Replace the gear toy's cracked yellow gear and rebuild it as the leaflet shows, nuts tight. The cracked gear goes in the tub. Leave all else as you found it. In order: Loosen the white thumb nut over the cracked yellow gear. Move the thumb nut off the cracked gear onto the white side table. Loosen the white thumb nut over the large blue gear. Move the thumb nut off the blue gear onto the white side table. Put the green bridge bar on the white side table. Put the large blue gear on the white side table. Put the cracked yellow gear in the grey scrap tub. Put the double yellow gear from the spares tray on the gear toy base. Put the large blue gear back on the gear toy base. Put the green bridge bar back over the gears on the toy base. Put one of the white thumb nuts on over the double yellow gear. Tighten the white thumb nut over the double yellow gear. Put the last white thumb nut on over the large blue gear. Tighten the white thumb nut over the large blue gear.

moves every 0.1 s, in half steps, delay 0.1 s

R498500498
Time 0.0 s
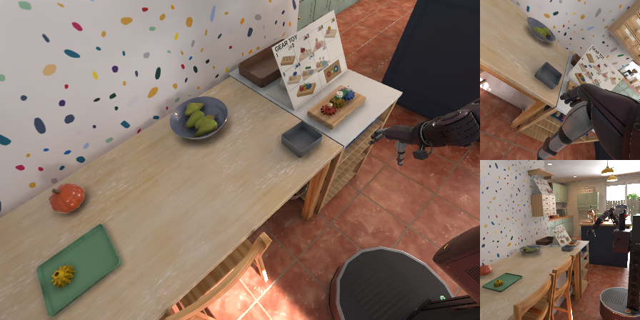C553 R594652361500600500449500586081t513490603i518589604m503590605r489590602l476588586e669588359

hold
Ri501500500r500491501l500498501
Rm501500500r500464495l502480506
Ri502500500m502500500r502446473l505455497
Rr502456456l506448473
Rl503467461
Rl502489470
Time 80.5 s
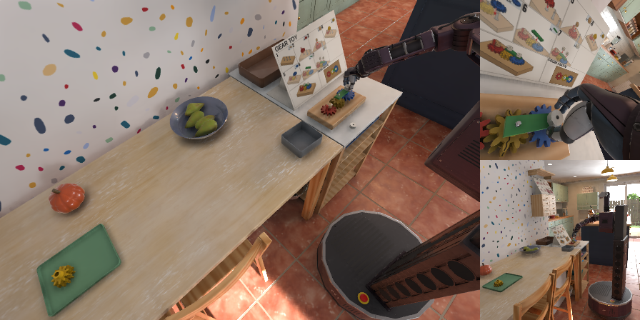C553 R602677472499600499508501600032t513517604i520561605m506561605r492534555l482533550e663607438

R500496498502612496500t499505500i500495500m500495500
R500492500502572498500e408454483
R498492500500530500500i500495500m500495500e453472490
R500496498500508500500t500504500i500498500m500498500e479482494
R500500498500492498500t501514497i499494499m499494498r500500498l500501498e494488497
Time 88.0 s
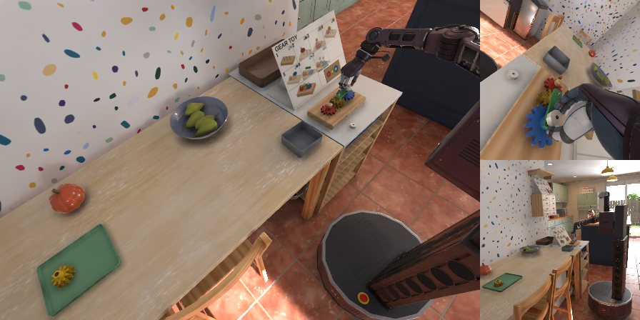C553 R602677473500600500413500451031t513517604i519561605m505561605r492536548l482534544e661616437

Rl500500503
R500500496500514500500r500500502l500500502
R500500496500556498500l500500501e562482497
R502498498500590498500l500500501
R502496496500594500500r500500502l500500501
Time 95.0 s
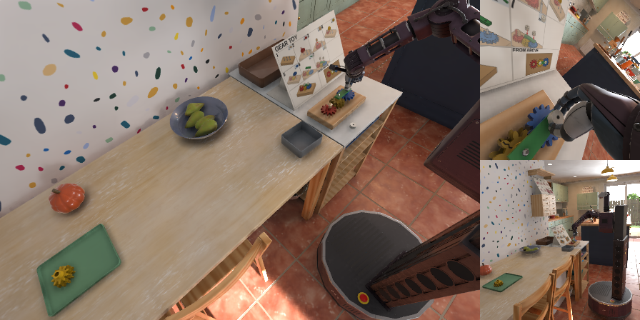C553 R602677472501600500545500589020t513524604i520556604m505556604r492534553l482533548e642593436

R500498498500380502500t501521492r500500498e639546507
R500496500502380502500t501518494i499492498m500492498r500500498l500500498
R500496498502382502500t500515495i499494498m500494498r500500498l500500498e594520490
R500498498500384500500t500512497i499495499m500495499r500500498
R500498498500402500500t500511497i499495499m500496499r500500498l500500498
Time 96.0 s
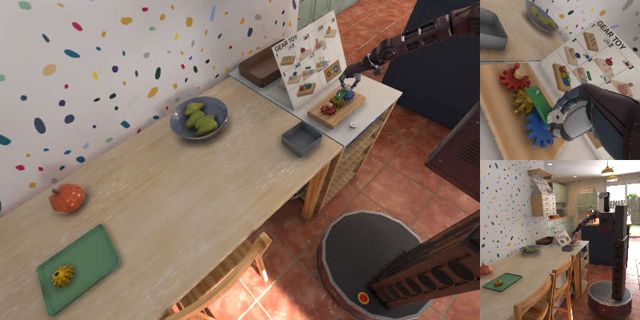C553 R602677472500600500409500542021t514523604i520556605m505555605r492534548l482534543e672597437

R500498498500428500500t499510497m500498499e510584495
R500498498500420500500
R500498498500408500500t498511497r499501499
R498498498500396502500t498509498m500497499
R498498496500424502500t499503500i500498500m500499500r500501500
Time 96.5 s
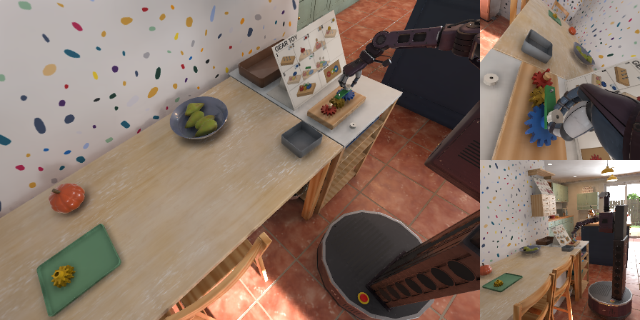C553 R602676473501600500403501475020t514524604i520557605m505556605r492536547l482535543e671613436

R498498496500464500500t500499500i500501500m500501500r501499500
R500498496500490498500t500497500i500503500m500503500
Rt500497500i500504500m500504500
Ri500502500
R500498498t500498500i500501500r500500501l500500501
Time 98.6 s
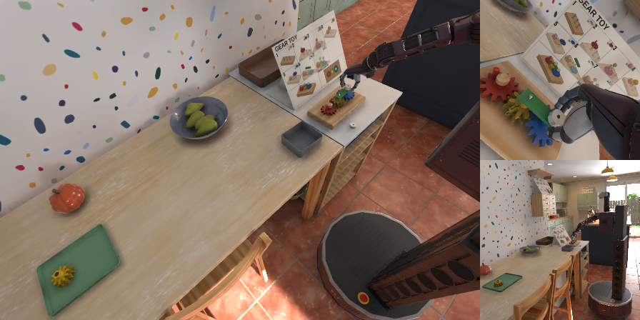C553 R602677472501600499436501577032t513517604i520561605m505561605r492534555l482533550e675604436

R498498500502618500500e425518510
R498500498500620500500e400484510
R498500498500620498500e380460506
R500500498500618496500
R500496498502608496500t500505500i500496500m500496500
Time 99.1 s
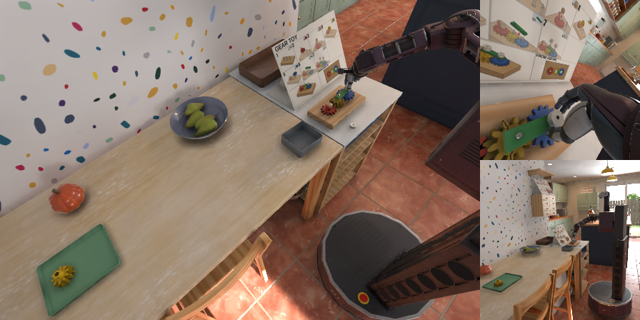C553 R602677472499600499530501595032t513517604i520561605m505561605r492534556l482533550e656605438

R500492498502568498500e414456483
Rt500505500i500496500m500496500e457472489
R500496498500506500500i500499500m500499500
R500498498500488500500t501510497i500496499m500496499r500500499l500500499e496486498
R500498498500446500500t501517495i499493498m500494498r500500497l500500498
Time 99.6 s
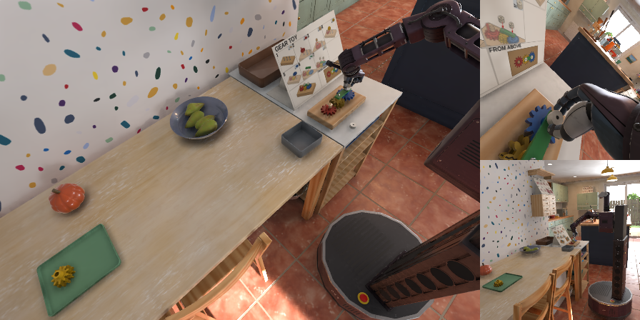C553 R602676473500600500573500569024t513521605i520557605m505557605r492534556l482533550e638596435

R502498498500406500500m500494498l501500498e573478512
R502498498500386500500t501516495i499493498m500493497l501501498e610510517
R502498498500382500500t501517494r500500498l501501498e631536511
R502498498500382500500t500516495r500500498e629544504
R500496500500380500500m500494498r500500498l500500498
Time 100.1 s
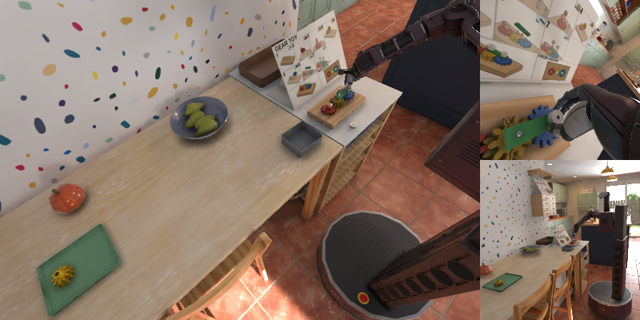C553 R601677472500600500508500600020t514524604i520556605m505556604r492534552l483534547e656596438

R500496500500382500500t499515495r500500498l500500498e581508489
R502498498502388502500t499514496i499494499r500500498
R500498500502412504500t500513496i499495499m500495498r500500498l500500498
R500496500500436502500t500511497r500501498
R500496502500448500500l500501499
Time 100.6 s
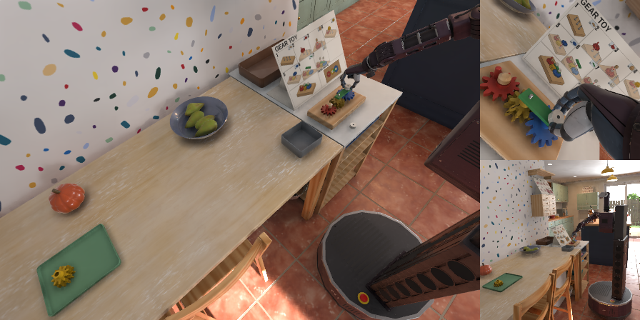C553 R602677472501600500424501565020t513524604i520556605m505557604r492534549l482534544e673598437

R498496502502452502500t499510497e510520499
R498498502502448502500i500495499m500495499r500501499
R500498500500436500500i500496499m500496499l500501499e520584494
R500496500500426500500t499512497e502586496
R500498500500416502500
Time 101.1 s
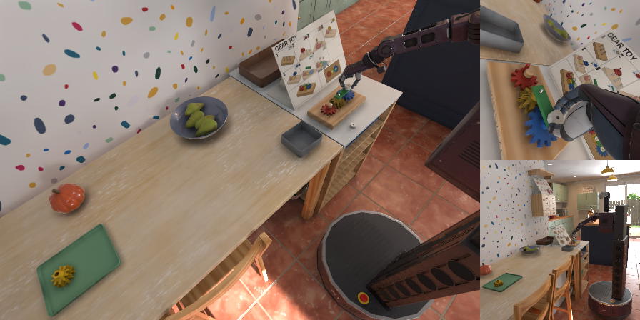C553 R602676472501600500402501522020t514523604i520555605m506556604r492535548l482535543e675605436

R500498500500402502500t499513497i499494499m499494499r499501499
R498498500500406502500t499508498i499496499m500496499r500501500
R498498498498440502500t500501500i500499500m500499500r500500501
R498498498500476500500t500498500i500502500m500502500r500499500
Rt499496500i500504500m500504500
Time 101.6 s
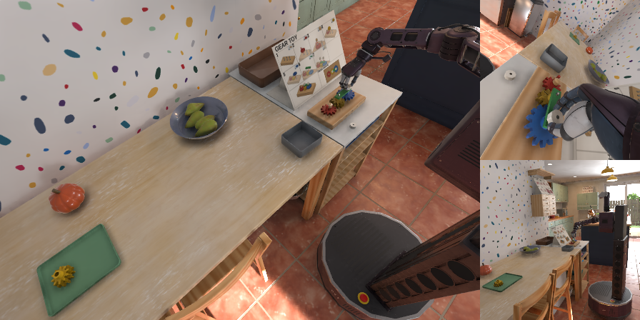C553 R602676473499600500411499454021t514523604i520556605m505556605r492536547l482536542e662616437

R500498498500516498500m500504500e518490499
R500498498500558498500
R502498498500592500500t499498500i500501500r500500501l500499502e588470493
R502496496500596502500i500501500m500501500r500499503l500499503
R500496496500584502500i500501500r500499506l501498505e544450496
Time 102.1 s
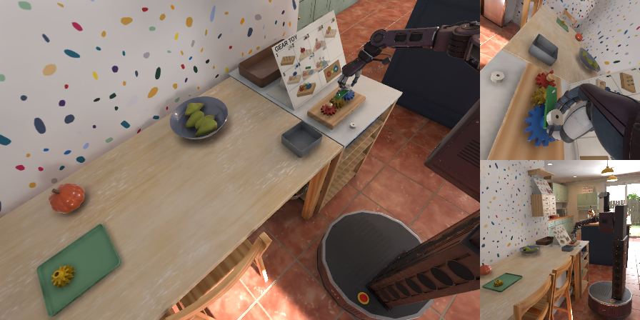C553 R602677473501600500401501483029t514519604i520560605m505561605r492535547l482535543e670613436

R498498496500576502500i500501500l500499503
R498498496500568502500i500501500
R500498494498562502500r500500502l500500501
R500498494498562500500r500500502l500500501
R498498496500568500500
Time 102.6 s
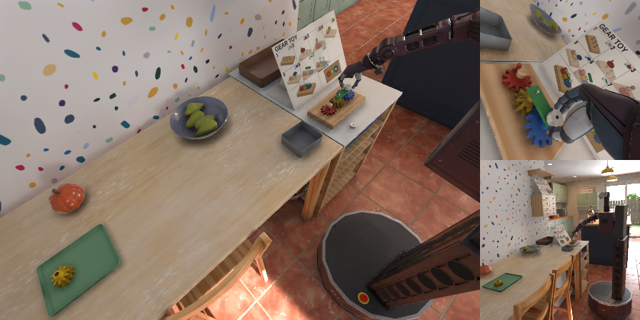C553 R602676472500600500411500546031t513518604i520561605m505561605r492534553l482534547e675601436

R498498500502582500500r500500502l500500501
R498498502502596500500r500500501l501499502
R498498502502610502500e464546505
R498498500502618500500
R498500496500620500500e408502509
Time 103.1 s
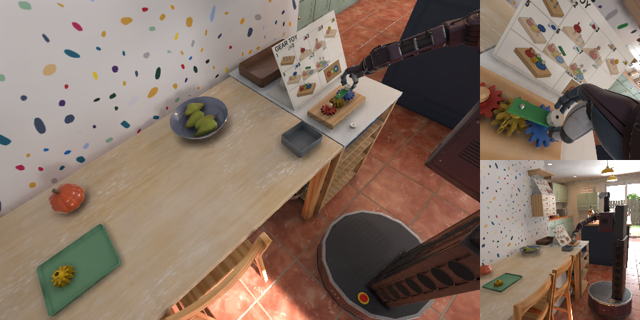C553 R602676473500600500466500594031t513518604i520561605m505561605r492534555l482533549e671606437

R498500496500618498500e380464508
R498498498500620498500
R500496498500612498500t500505500i500495500m500495500
R500494498500576498500e402452482
R500494498502534498500m500495500
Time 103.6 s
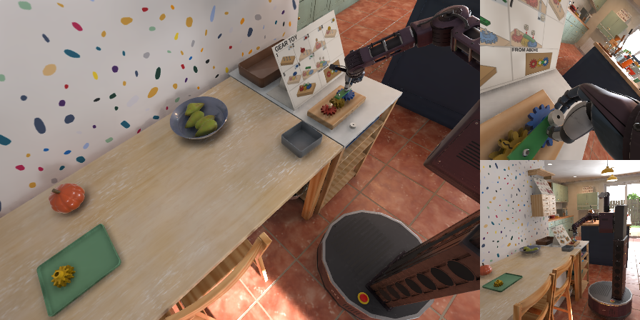C553 R602677472500600500562501579030t513518604i520561605m505560605r492534555l482532550e645600437

Rt500504500m500498500e477484494
R500498498500496500500t501512497i499495499m500495498r500500498l500501499
R500498498500456500500t501516495i499493498m500493497l500500498
R500498500500412500500t501513496i499495499m500494498r500500497l501500498
R502498498498386500500i499494499m500493498l501500498e602498516
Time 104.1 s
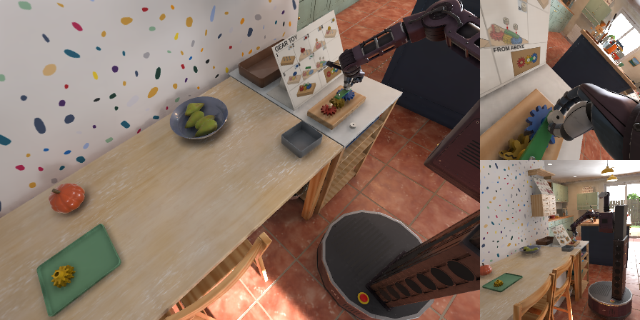C553 R601676473500600500565500576020t513523604i520556605m505556605r492534554l482533549e639595436

R500498498498380500500t500513496r500500498l501500498e628530514
R500498498500382500500r500500498l500500498e633544503
R500496498502380502500t499512497m500494498r500500498l500500498
R500496498502382502500t499510498i500496499m500496499r500500498l500500498e588518491
R500498496500386502500t499508498i500497499m500497499r500500498
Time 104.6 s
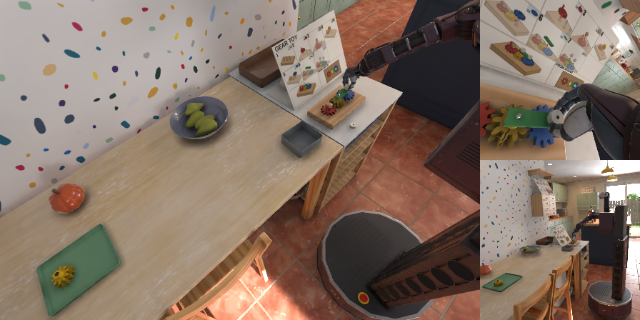C553 R602676472501600499471501596020t514523604i520555605m505556605r492534551l483533546e666599438

R500498498500408502500t499507498r500501498l500501499
R500498498500432502500t499504499i499498499m500497499
R498498500502448502500m500497499e494488500
R498498500502452502500t500505499m500496499r499501500e506516500
R500496500502450500500t500508498i500497499
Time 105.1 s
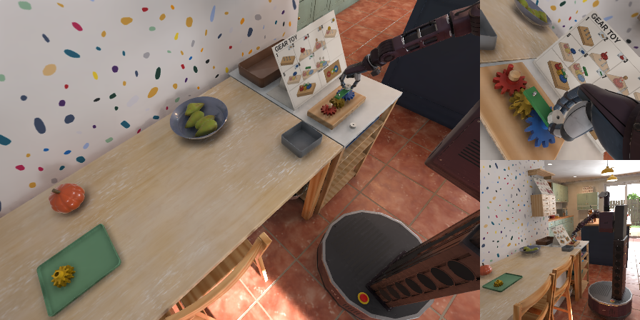C553 R602676472500600500414500551021t513523604i520556605m505556605r492534549l482534544e672596437

R500498500500438500500t500511498i500496500m500496499r500501499l500501500
R500498500500426500500i500496499l500501499e506586496
R500498498500418500500t498510497
R500498498500404500500t498508498i499497499m500497499r500501499
R498498498500398500500t498504499i499498500m500498499
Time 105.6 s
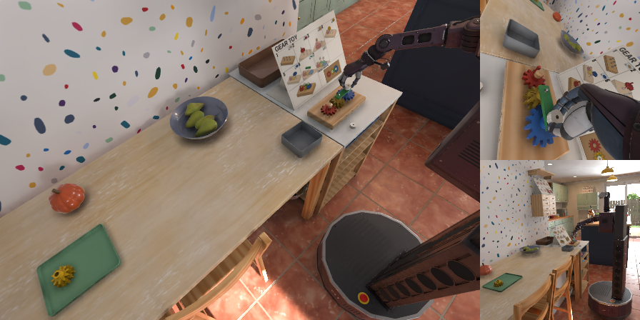C553 R602676473500600500400500498020t514523605i520556605m505556605r492535548l482535543e673611436

R498498496498432502500t500501500i500499500m500499500r500500501
R500498496498472500500t500499500i500501500m500501500r500499501
R500498496500492498500t500497500i500503500m500503500
Rt499495500i500506500m500506500l500500501
Rt499495500i500504500r500500502
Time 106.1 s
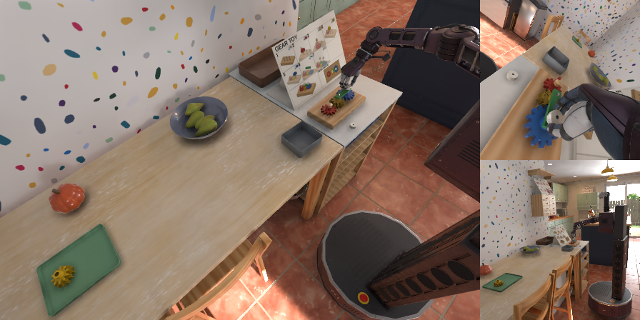C553 R602676473499600500413499451024t515521605i520558605m505557605r492535548l482535543e661616437

Rt499497500m500503500l500498504
Rt499499500r500499505l500499503
Rl501498503
Rr500499504l501499502
R500498498500528500500l501499502
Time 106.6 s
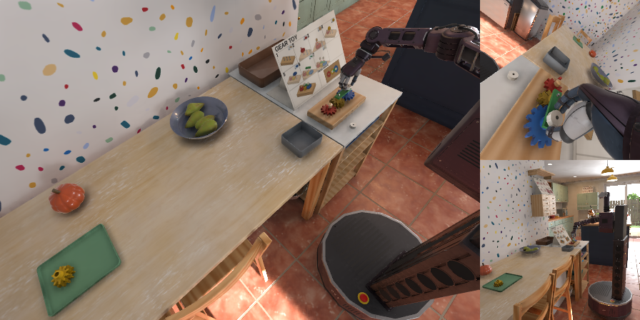C553 R601676473500600500413500451033t513517605i520562605m505562605r492534553l482533547e660616437

R502500500502572500500e580480493
R504498498502596500500r500500501l500500501
R502496496500592502500l500500501e564458495
R498496496500582502500
R498498496500574502500
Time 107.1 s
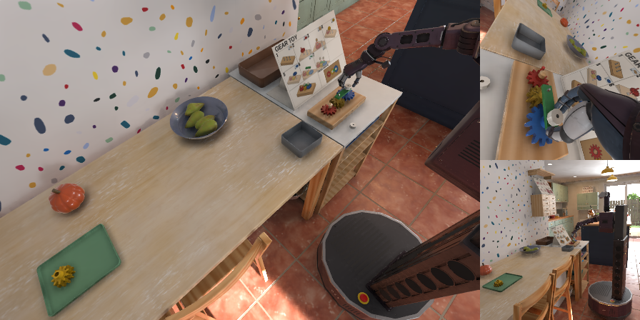C553 R602676473501600500400501503033t513517605i520562605m505562605r492534555l482532549e674610436

R498498496500568502500
R500498494498564502500
R498498496498562502500
R500498498500574500500
R498498500502590500500
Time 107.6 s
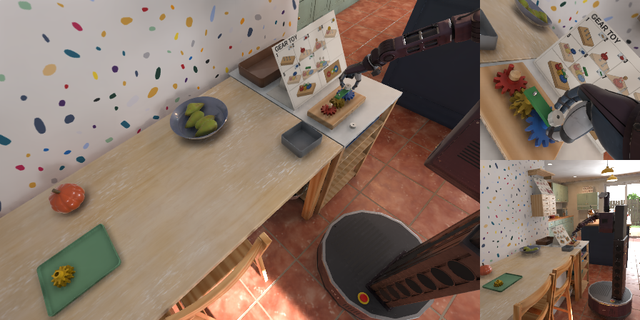C553 R602676472500600499419501558033t513517605i520562605m505562605r492534555l482532550e676601436

R498498500502602500500e472542504
R498498500502612500500
R500500498500618500500e423514510
R498500496500620500500e395482511
R498500498500618498500e376452504
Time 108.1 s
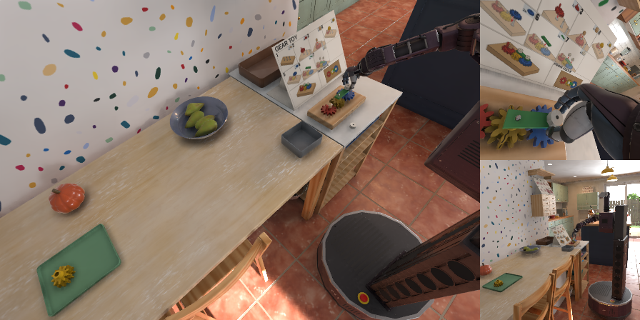C553 R602676472499600499494501600033t513517605i520562605m505562605r492534555l482532550e666608438

R500498498500620496500
R500494498502600498500t499506500i500495500m500495500
R500494498502558498500e426462484
R500494498500522498500i500495500m500495500
Rt501508498i499497499m500496499e479484494
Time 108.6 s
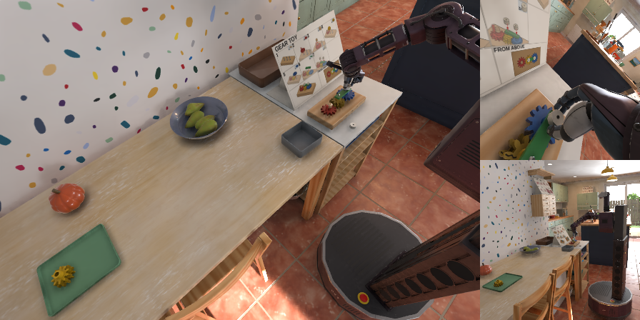C553 R602676473500600500571500570025t512520605i520558605m505559605r492534555l482532550e640597436

R500498498500480500500t501515496i499494499m500494498r500500497l500501498
R500498500500436500500t501513497i499495499m500495498l501500498
R502498498500400500500t501512497i499494499m500495498l501500498e579484514
R500498498500386500500t501511497i500495499m500496499r500500498l500500498e612512515
R500498498500382500500t500509498i500497499m500498499r500500498l500500498e631544511
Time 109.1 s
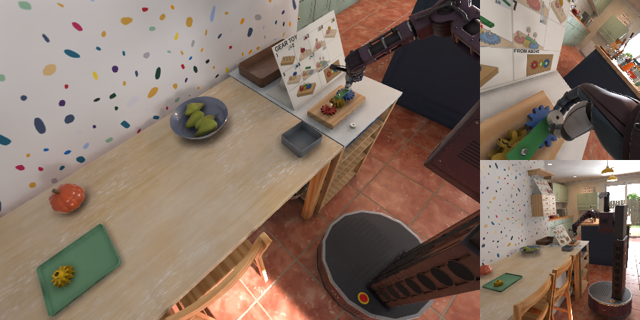C553 R602676473500600500543500590021t513522605i520556605m505555605r492534553l483533548e645593437

R500498498500380502500t500507498r500500498l500500498e627546502
R500498498500380502500t500505499i500498500m500499500r500500498l500501498e608526491
R500498498500382502500r499501499l500501499
R500498498500392502500m500498500
R500498498502418502500t499504499
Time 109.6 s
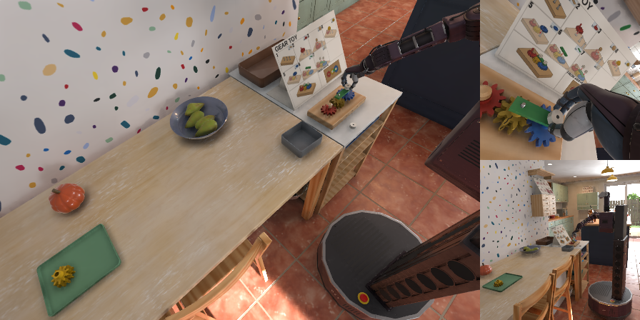C553 R602676472501600499445501584022t513523604i520557606m505557605r492534550l482533545e671599437

R498498498502440502500t499503499m500498499
R498498500502450500500t499502499i499498499m500499499l500500501e498498500
R498498500502452500500r500500501l500500502
R500498500500446500500t500504499r500500502
R500498498500434500500t500508498i500496499m500498499r500500501e518584495
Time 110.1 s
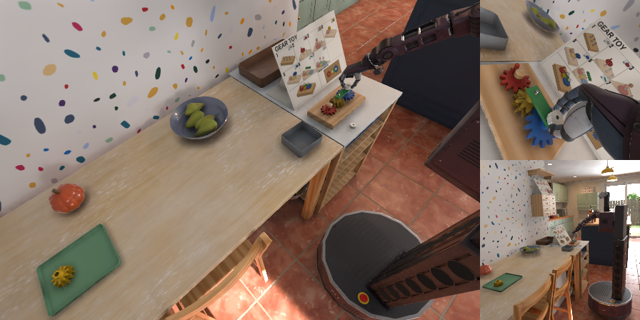C553 R602676473501600500409500541022t512521604i520556605m505556605r491534550l482534546e673598437

R500498498500422502500t500513497i500494499m500496499r500501499l500500499
R502498498500412502500t500516496i499492498m500494499r500500498
R500498498500396500500m500494498r500500498l501501498
R498498496500410500500t500507499i499496499m500497499r500500499l501500500
R498498496500448500500t500499500i500499500m500500499r500500501l500500501
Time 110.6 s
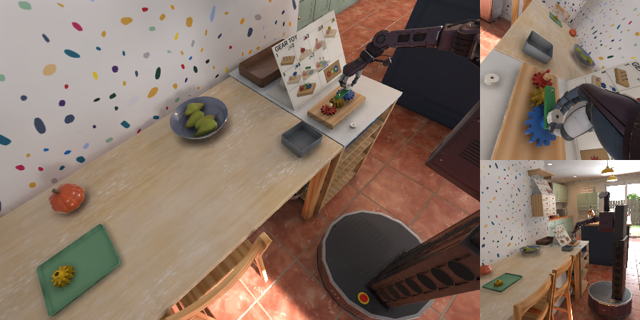C553 R602676473500600500404500473020t513524604i520557605m506556605r491535550l482534545e668614437

Rt500497500i500502500m500503500
R500498496500494498500t500496500i500505500m500505500
R500498498500522498500i500504500
R500500498502568498500r500500501l500500501
R504498498502596500500t500498500r500500502l501499502e590470495
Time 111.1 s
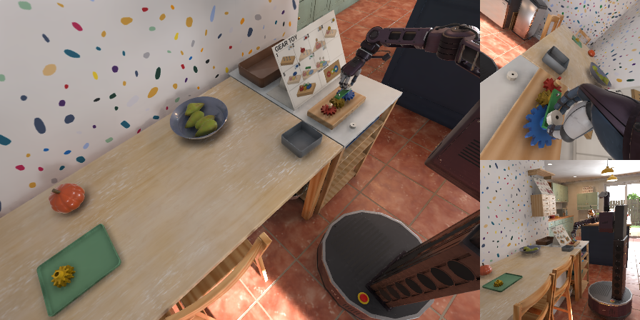C553 R601676473500600500410500456028t513519605i520561605m506560605r491535551l482534546e662616437

R502496496500592502500r500499503l501499502
R498496496500582502500m500501501l501499502e538446497
R496498496500574502500r500500502
R500498496500568502500m500501500l500500501e510456499
R502498494498562502500r500500501l500500501
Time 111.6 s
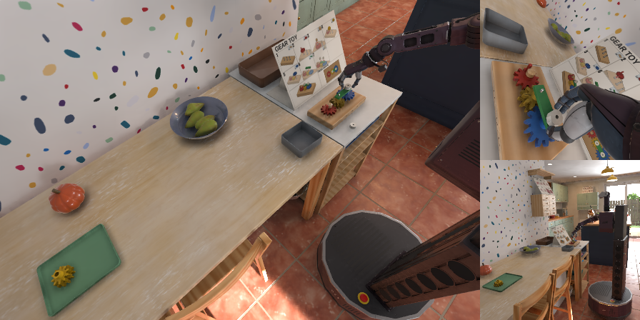C553 R602676473501600500404501529031t513518605i520561606m506561605r492534554l482533549e676605436

R500498496500562500500
R498498498500574500500
R496498500500590500500
R498498500502602502500e474538504
R498498500502610500500
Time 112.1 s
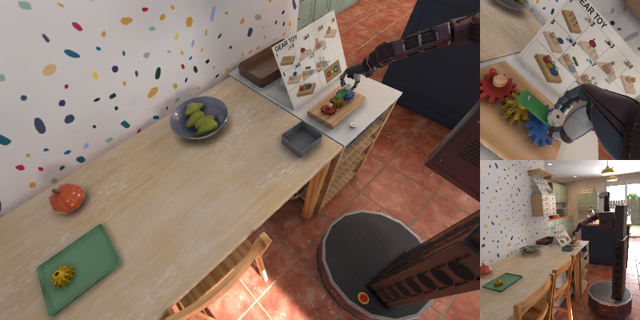C553 R602676472500600499439501579031t513518605i520561606m506562605r492534555l482532550e675604436

R498498498502618500500e423518510
R498500496500620498500e399484510
R498500496500618498500e376452506
R500500498500618498500
R500494500502602498500t500505500i500494500m500495500e378444482
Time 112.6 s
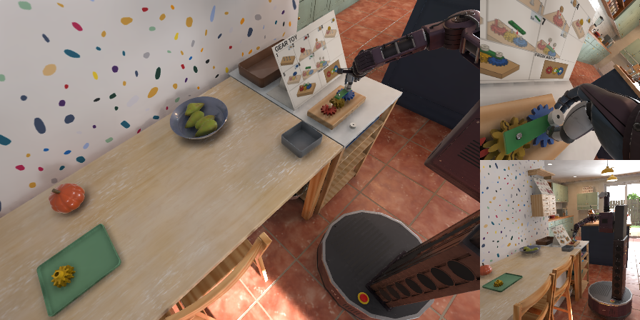C553 R601677472499600499533501594031t513518605i520561606m506562605r492534555l482532550e655604438

R500492500502562498500e420462484
Re459474489
R502498498498506498500t500505499i500497499
R500498498498486500500t500512497i499494498m499496498r500500498l500501498
R500498498500442500500t500511497l501500498
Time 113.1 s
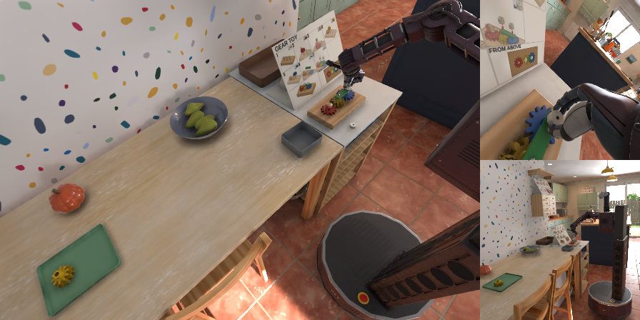C553 R602676473500600500573500569023t513521605i520556605m506557605r492534555l482532550e638596435

R502498498500404500500m500496499r500500497l501500498
R502498496500384500500t500512497m500496499l501500498e610506515
R500498496500380500500t500513496i499494498r500500498e631538511
R502498498500382502500i499493498m500495498r500500498l500500498e627544502
R502498498502382502500t500512497r500500498l500500498e606532493
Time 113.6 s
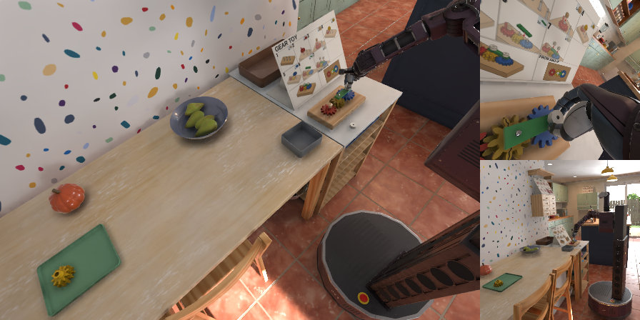C553 R601676472500600499505501600020t514523604i520555605m505556605r492534552l483533547e657596438

R502498498502384500500t499512497r500500498
R502498498500392500500m500496499r500500498l500501498
R500498500500414502500t499511497i499494499r500501498
R500496500500436504500t500510498e502480498
R500496502502448502500t501509498r500501499l500501499e500500500
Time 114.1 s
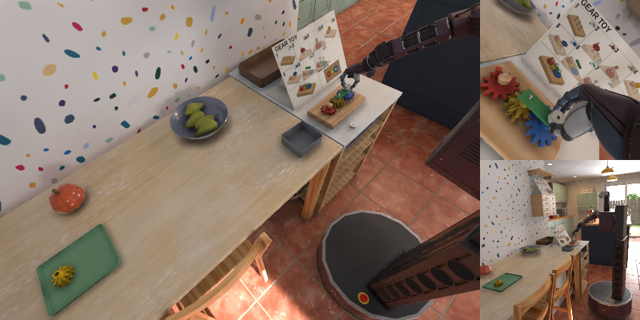C553 R602676472501600499423501564020t512524604i520555605m505557605r492534549l482534544e673597437

R500498502502452500500t501508498i500495499m500496499r500501499
R498498500500446500500t500507498i500496499m500497499
R500498500500436500500t499505498i500497499m500498499r500501499
R500498500500426502500t499505499r500501500l500500501e502586496
R500498500500414502500r500500501
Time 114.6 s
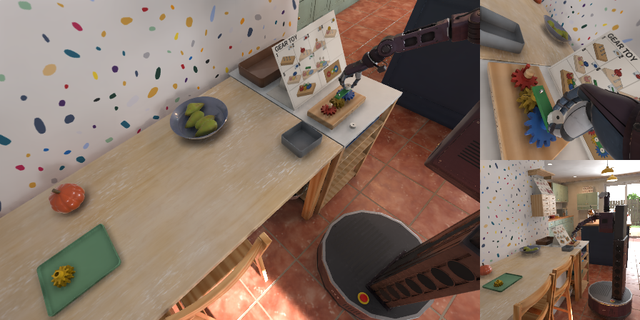C553 R602676472501600500402501521021t513523604i520555605m505557605r492535547l482535543e674604437

R502500500498398500500t500509498i499496499m500497499
R498500498498408502500t500510498i499494499m500496499
R498500498498446502500t500509498m500495499r499501499l500500499
R498498498500480500500t500508498
Rt500507498i499496499m500497499
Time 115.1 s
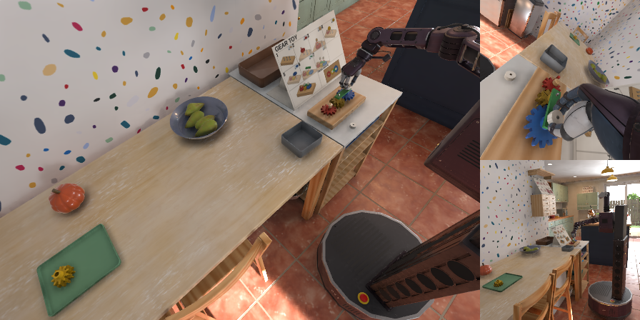C553 R602676473499600499411499453020t513523604i520555605m506557605r492536548l482535544e662616437

R500498498t499505499i499497499m500498499
Rr500499501l501500501
R500498498t500509498i499495499m499496499
R500496498r501500500
R500494498t500510498i499494499m500495499r500501499l500500499
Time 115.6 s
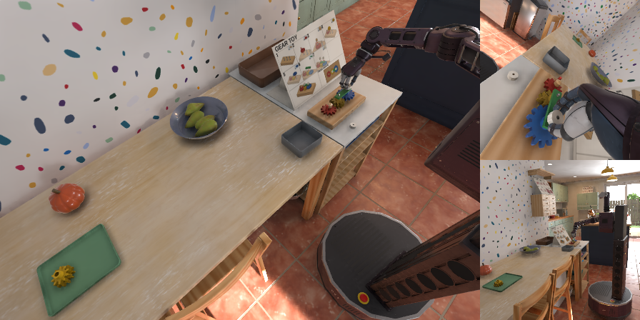C553 R602676473500600500412500452021t513523604i520555605m506557605r491535548l482535544e661616437

R498494498
R498494498m500495498
hold
hold
Rt502511497
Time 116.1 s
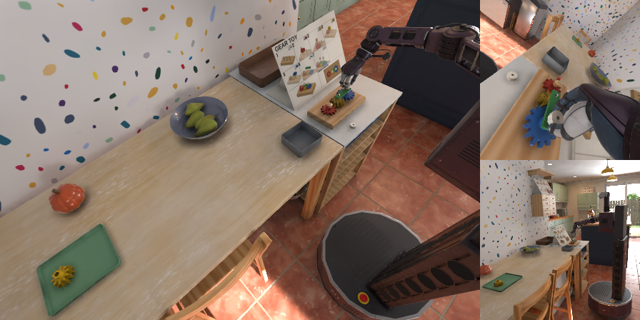C553 R602675473500600500412500452020t512523605i520554606m505556605r491536547l482535543e661616437

hold
R500490498
R502472496
R505460488500506500500
R512460471500516500500e562468497
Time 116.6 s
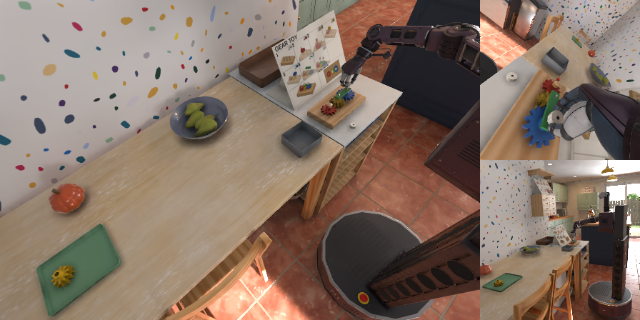C553 R602673473500600500412500452020t513523604i520555606m505556605r491536547l482535543e662615437

R520472454500526500500e584468491
R525484442500534500500
R527494436500538500500
R527502436500538502500
R525510440500538502500
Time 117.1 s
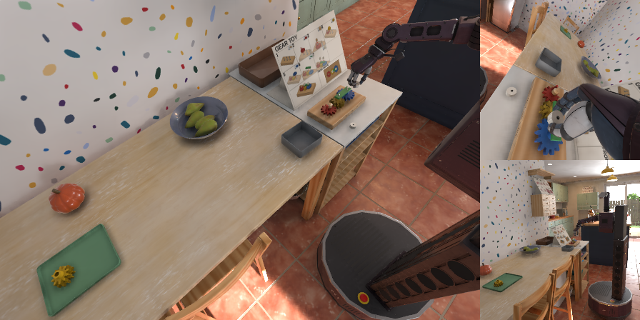C553 R607667462501600500404501474020t513523604i520555606m505556605r491536547l482535543e681608434

R522520446498538500500
R518530454498538500500
R515542461498538500500
R511552467498538500500
R510560471498538500500
